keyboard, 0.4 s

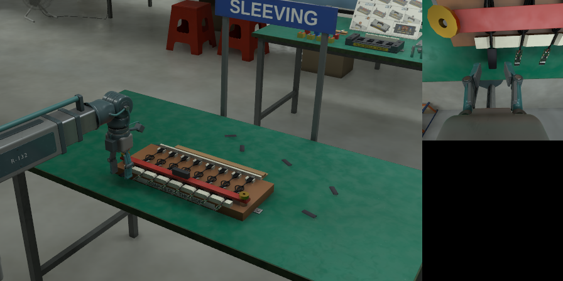R -275 853 1472, -1 100 -1, 84 0 -55, 47. Base. Camera 903, 0 45 89, 100 -1 0

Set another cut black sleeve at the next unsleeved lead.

> d13 r29 w45 q5
